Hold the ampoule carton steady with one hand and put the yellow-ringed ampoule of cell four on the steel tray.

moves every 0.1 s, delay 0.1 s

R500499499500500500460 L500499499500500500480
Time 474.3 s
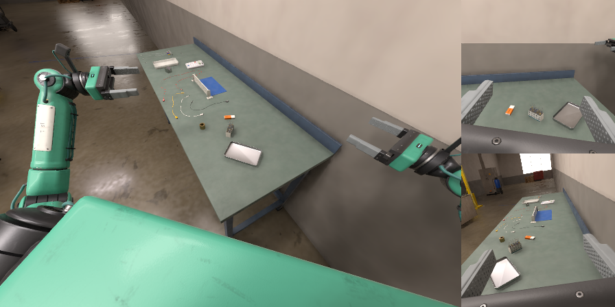C552 R593577333442506581581498558110e647609206 L423564379596506528527513405110e367615287

R496500501499500500460 L503501500500501501500
R489502505499500499460 L508504502500501502500
R479505511497501498460 L515510504500502505500
R470508516495502497460e506494532 L521515507499504507500
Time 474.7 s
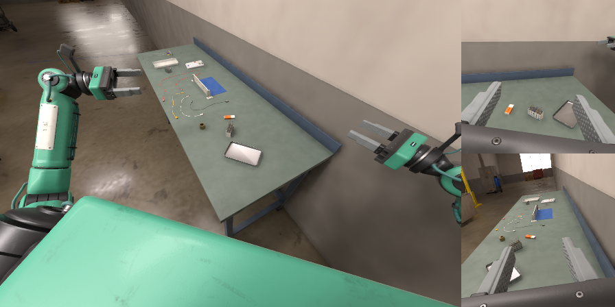C552 R590578336442508581581498558049e648608207 L425566380596509527526514404090e367615288

R463510520493502496471e497509545 L527519510498506509500
R458512523492502495500e485524555 L532522511498506510500
R456511524492502495500 L534523511499506511500
R455511524492502495500 L534524511499506511500
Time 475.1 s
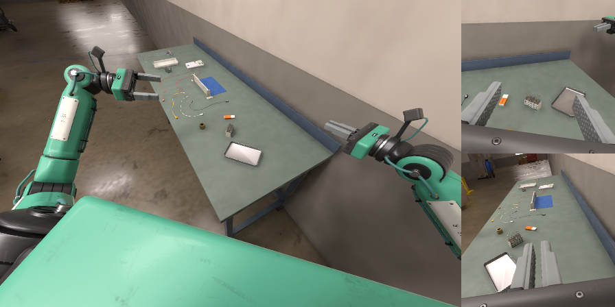C552 R573583345445520581583498556008e647611225 L438575384596522519516514402090e367611294

R454511524491502495500 L535524512499506511500
R455511524491502495500 L535524512499506511500
R456511523492502495500 L534524512499506511500
R455511523492502495500 L535524512499506512500
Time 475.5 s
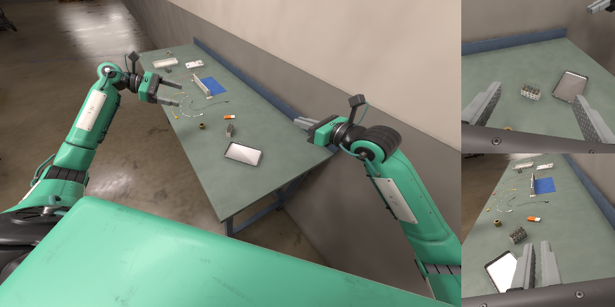C552 R554588356449534579584499554008e634620250 L453586390592538509504514401090e373608305

R456511523492502496500 L535523512499506511500
R457511523492502496500 L535523512499506511500
R457511523492502495500 L535523512498506511500
R456511523492502495500 L534523512499506511500
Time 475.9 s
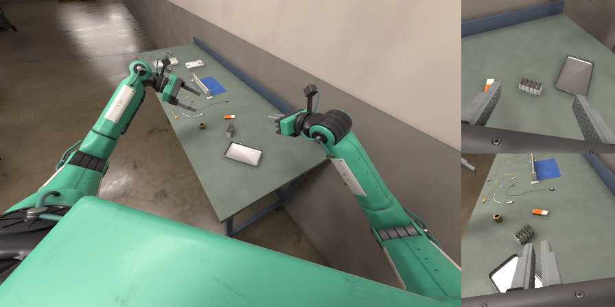C552 R532594368455548575586500551008e614622276 L470598396584554498491510401090e387606320

R456512522492502495500 L533525511499506511500
R457512522492502495500 L532527509499506511500e535499523
R459515523492501496500 L530530507499506512500
R461520523492501496500 L528533505499506512500
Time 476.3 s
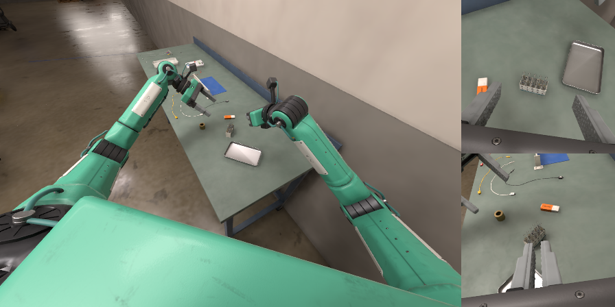C552 R515599377460559570587500549008e601619289 L482609400575566490481507402090e397605328

R468525521492502496500 L523531503499505510500
R475528518493502496500 L517528500499505509500
R483526514495501497500 L512523498500504508500
R492520509497501498500 L508516497500502505500
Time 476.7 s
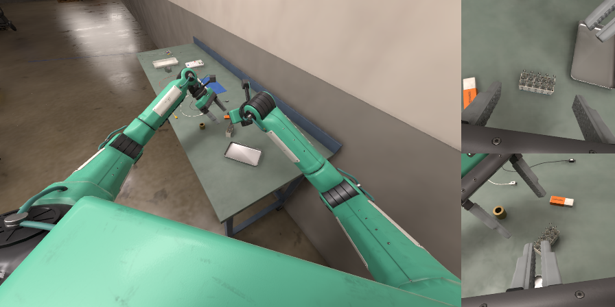C552 R502610386466569564588500547008e586615297 L491622402563575483472501404090e408604333

R498512503 L504509497500501503500
R500504500
hold
hold
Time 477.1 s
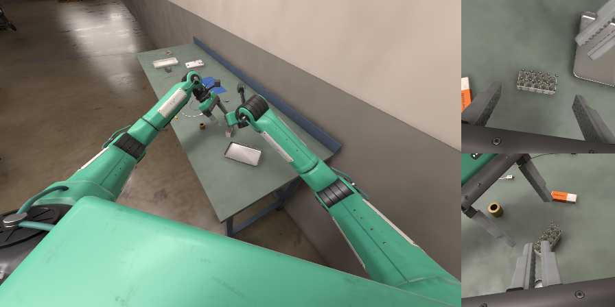C552 R500615388467571563588500547008e583615298 L492626401560578482471500404090e410604334

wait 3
R501498497 L501498498
hold
R501498498 L501498498
hold
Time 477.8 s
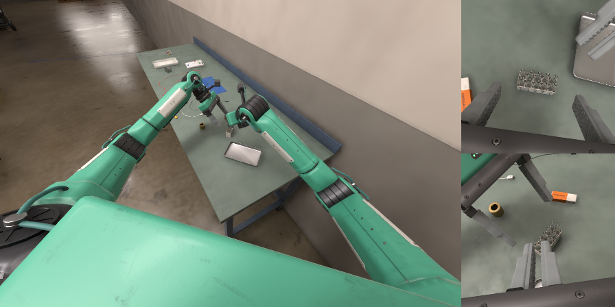C552 R500614387467571563588500547008e583615298 L492625401560578482471500404090e410604334

hold
R500501502 L502505498
R498504505 L504511498
R496507508 L507519497
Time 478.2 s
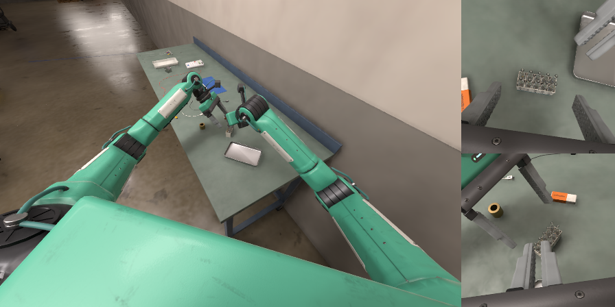C552 R500615388467570563588500547008e583615298 L492627401560578482471500404090e410605334

R494509510 L509523497
R493512513 L510525496
R493514514500500500500 L509524496
R494513512 L507519496
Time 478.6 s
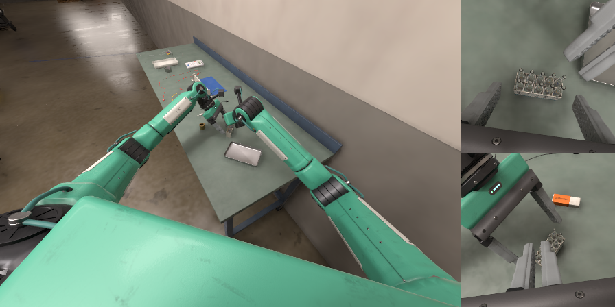C552 R497620394467571563588500547008e579615299 L496637400560578482471500404090e412608333

R496512508 L505512498500500499471
R498510503 L503505498
R499507500 L502501498
R500503500500500500500 L501499499
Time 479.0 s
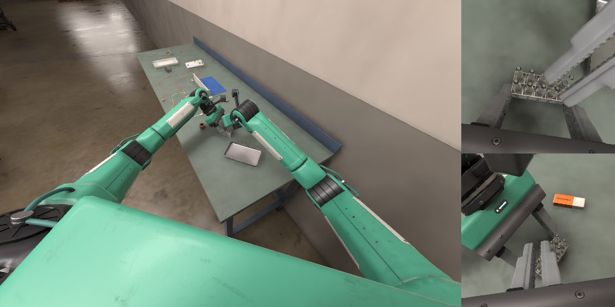C552 R495625397467571562588500547008e576615300 L498642399561577481471500404063e414611331

L500500499
L500500499
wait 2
R501501498
R501503498
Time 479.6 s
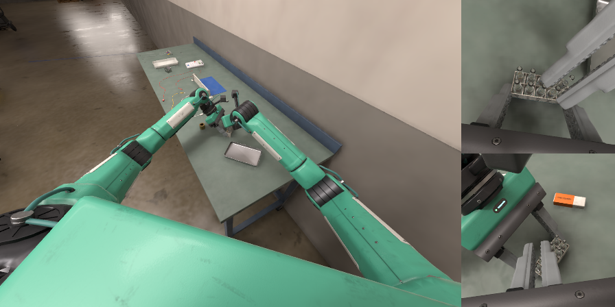C552 R495626398467571562588500547008e576616300 L498642399561577482471500404063e414611332

R501506498
R501506499
R501504499
hold
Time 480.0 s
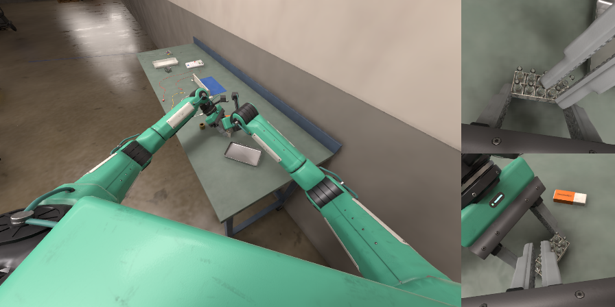C552 R495628397467571562588500547008e576616299 L498642400561577482471500404063e414611332

hold
R500499499500500500497
hold
hold
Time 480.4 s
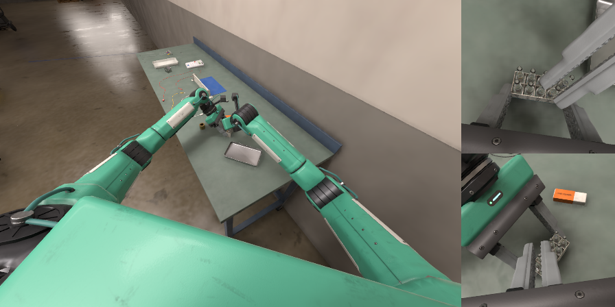C552 R495629397467571562588500547007e576617299 L498642400561577482471500404063e414611332

R501498498
hold
hold
hold
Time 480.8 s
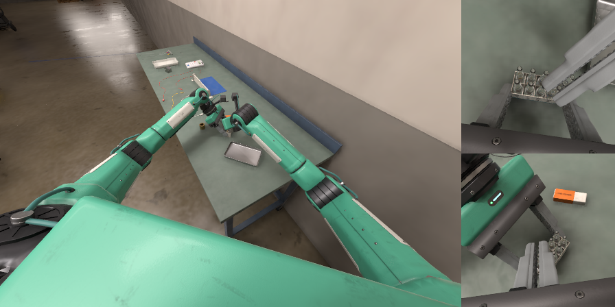C552 R495629397467571562588500547004e576617299 L498642399561577482471500404063e414611332

R500493499
R501486499
R501482499
R501481499
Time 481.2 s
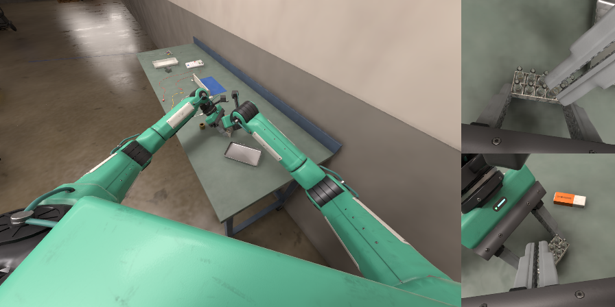C552 R495625397467571562588500547004e576616299 L498642399561577482471500404063e414611332

R500477499
R501473498
R504466493
R508463486
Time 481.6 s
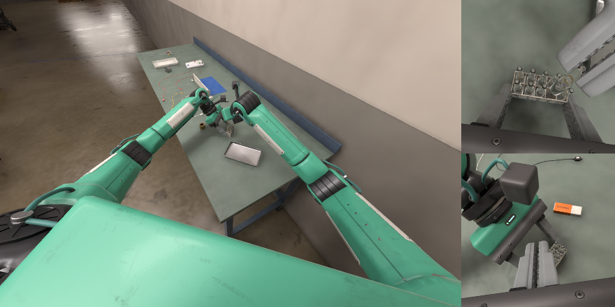C552 R496615397467571562588500547004e576611302 L498642399561577481471500404063e414611332

R516474473
R522491462e525515485
R526502456
R526507455
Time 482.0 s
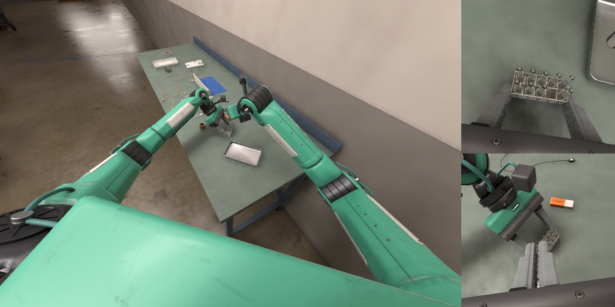C552 R503607385467571563588500547004e584611301 L498642400561577482471500404063e414611332

R526513456
R523519460
R518528469500499500500
R512534479
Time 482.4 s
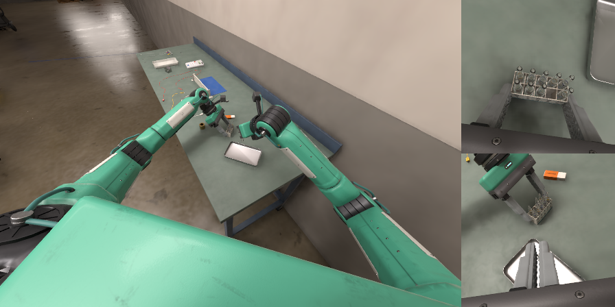C552 R513615366467570563588500547004e598622286 L497642400561577482471500404063e414611332

R506530488
R502521495
R501511498
hold
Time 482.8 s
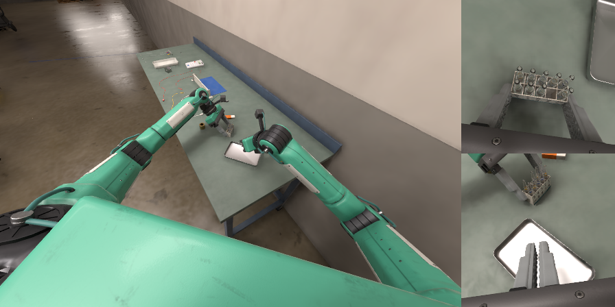C552 R515624364467571563588500548004e601627281 L498642400561577482471500404063e414611332

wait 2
R500500499
R500502499
R500504499
R501505499
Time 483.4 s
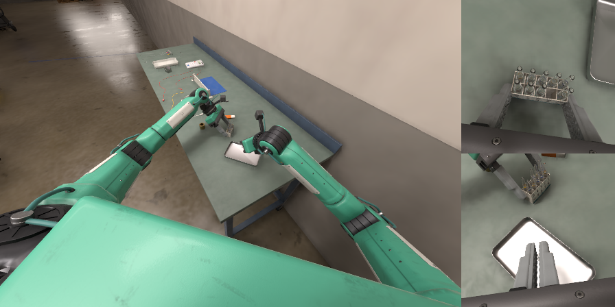C552 R515625364467571562588500548004e601627280 L498642400561577482471500404063e414611332

R501505499
R500504499
R500503499
R500502499
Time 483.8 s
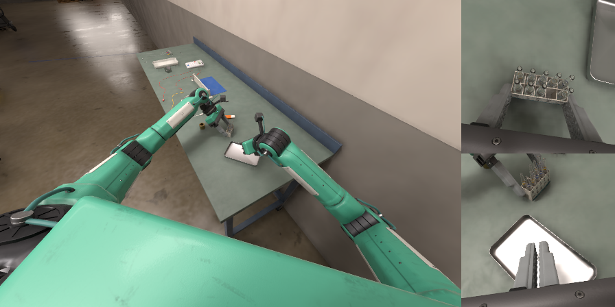C552 R515627364467571562588500548004e601628279 L497642400561577482471500404063e414611332

R501502499
R501501499
R501501499
R500502499
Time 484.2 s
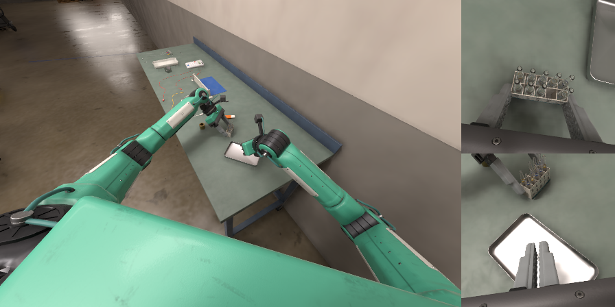C552 R515628364467571562588500548004e601628278 L498642400561577482471500404063e414611332

R500502499
R500499499 L500499499
R501499499
hold
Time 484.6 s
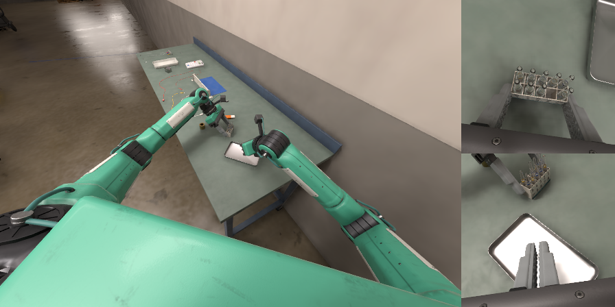C552 R515629364467571563588500548004e601628278 L497642400561577482471500404063e414611332

hold
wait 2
R500499499500500500531 L501499499500500500521
hold
hold
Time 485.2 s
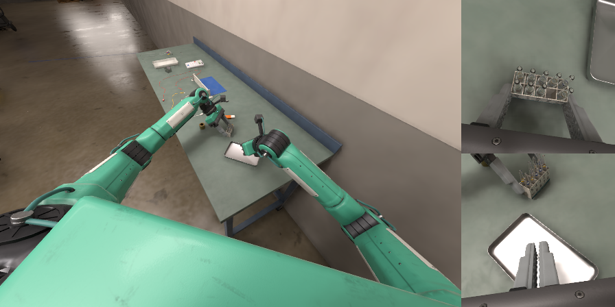C552 R515629363467571562588500548016e601628278 L498642400561577481471500404077e414611332

hold
R501496498 L499495499
R501490497 L496489500
R502482496 L492480501
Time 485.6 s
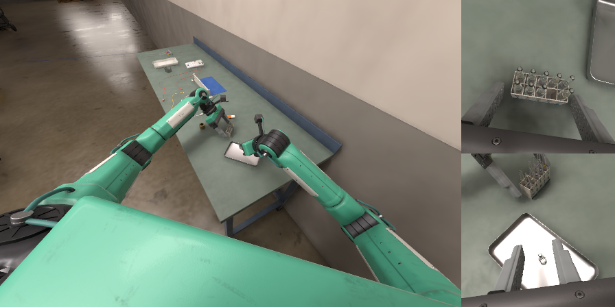C552 R515628363467571562588500548035e601628279 L497641400561577481471500404084e413610332

R503474493 L489470502
R506467489 L486461503
R509462484 L482455504
R510462481 L482455504
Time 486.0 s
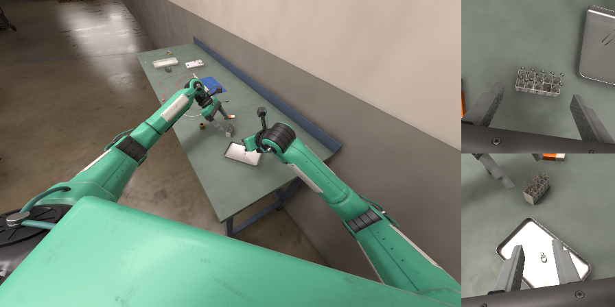C552 R516618361467571562588500548035e603625281 L493630401561577482471500404084e410606333

R509466482 L483459504
R507473486 L487467503
R505481490 L491477502
R503489494 L494486501
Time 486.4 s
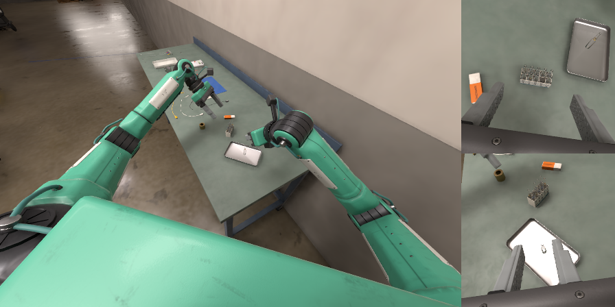C552 R520604354467570563588500548035e605620285 L485613403561577482471500404084e407598336

R502495497
hold
L501499498
hold
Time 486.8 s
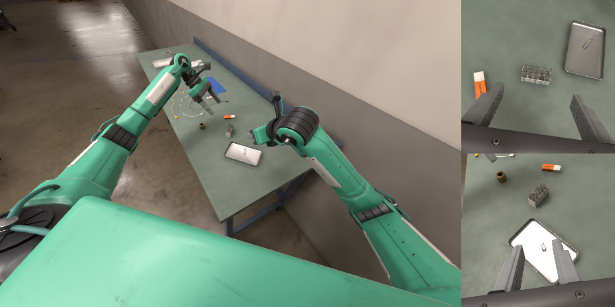C552 R521601353467571562588500548035e606618285 L484610404561577481471500404084e406596337

hold
hold
L501499499
hold
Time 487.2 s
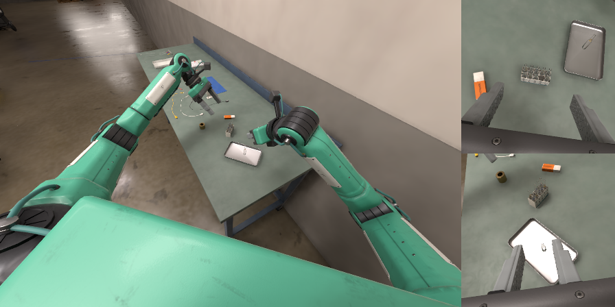C552 R521601353467571562588500548035e606618285 L484610404561577481471500404084e406596337

hold
hold
hold
hold
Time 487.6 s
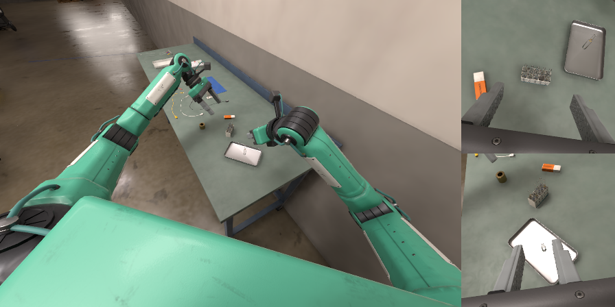C552 R521601353467571562588500548035e606618285 L484610404561577481471500404084e406596337

done
